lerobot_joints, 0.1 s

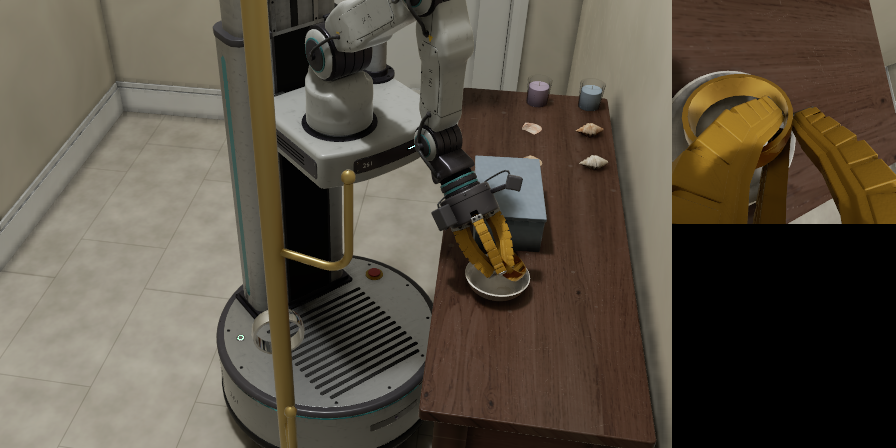R joints 1 45 135 -47 122, 540 -4 61, 74 -1 -68, 57 -54 62, 6. Torso joints 438. Camera 1238 -798 970, -65 44 -62, 56 83 -1
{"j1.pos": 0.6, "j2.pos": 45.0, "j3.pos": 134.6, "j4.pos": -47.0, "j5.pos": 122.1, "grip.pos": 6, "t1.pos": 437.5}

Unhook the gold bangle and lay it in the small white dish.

{"j1.pos": 0.7, "j2.pos": 47.3, "j3.pos": 134.3, "j4.pos": -49.0, "j5.pos": 122.1, "grip.pos": 0, "t1.pos": 437.6}
